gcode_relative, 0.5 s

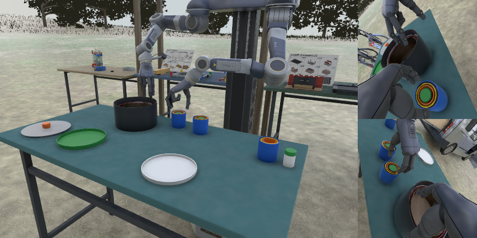R 354 -338 154, 0 0 -100, 74 67 0, 96, tips 15 -10 124, 24 102 126, 6 105 126, -10 40 66, -21 39 60. L 379 -147 106, 0 0 -100, -29 96 0, 64, tips 15 -8 124, 24 -86 125, 6 -87 125, -10 -41 61, -22 -40 56. Base. Camera 1354 437 426, -81 -49 -32, -52 86 0

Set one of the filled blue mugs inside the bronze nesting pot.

T1 G91 G1 X12.1 Y114.5 Z-11.7 A0.1 B-0.2 C6.9 S96.0
T2 G91 G1 X27.0 Y106.0 Z1.1 A-0.1 B-0.1 C7.1 S64.7
T2 M100 (middle) 0.0 0.9 0.2
T2 M100 (ring) 0.1 -0.1 1.1
T2 M100 (little) -0.3 0.0 1.0
